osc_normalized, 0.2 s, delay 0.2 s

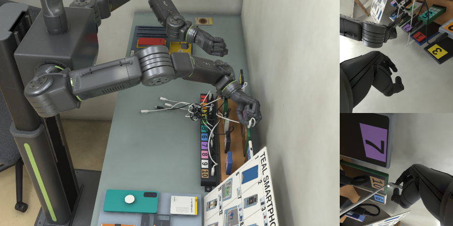R 654 -96 176, 9 -86 -50, 99 4 10, 0, tips 12 32 90, 16 46 92, 6 38 53, -8 36 48, -19 35 43. L 574 192 264, 96 23 -14, -23 97 -1, 6, tips 14 -26 90, 15 -53 92, 5 -37 62, -9 -34 55, -18 -32 50. Base. Camera 492 -991 1109, -7 70 -71, 99 11 0

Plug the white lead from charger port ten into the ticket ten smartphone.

[-0.001, 0.000, -0.003, -0.012, -0.004, -0.009, 1.00, 0.000, 0.000, 0.000, 0.000, 0.000, 0.000, 0.000, 0.000, 0.000, 0.000, 0.000, 0.000, 0.000, 0.000, 0.000, 0.000, 0.000, 0.000, 0.000, 0.000, 0.000, 0.85, 0.000, 0.000, 0.000, 0.000, 0.000, 0.000, 0.000, 0.000, 0.000, 0.000, 0.000, 0.000, 0.000, 0.000, 0.000, 0.000, 0.000, 0.000]
